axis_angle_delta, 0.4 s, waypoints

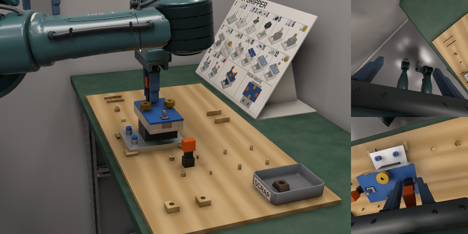R 449 -242 108, 1 0 -100, 58 82 0, 34. L 489 169 255, 0 0 -100, 0 -100 0, 110. Base. Camera -336 -853 484, 75 52 -40, 57 -82 1

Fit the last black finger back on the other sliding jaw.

right position: -0.3 -0.5 6.3; rotation: -0.41 -0.91 -0.11 0.1
base: 0.0 0.0 0.0
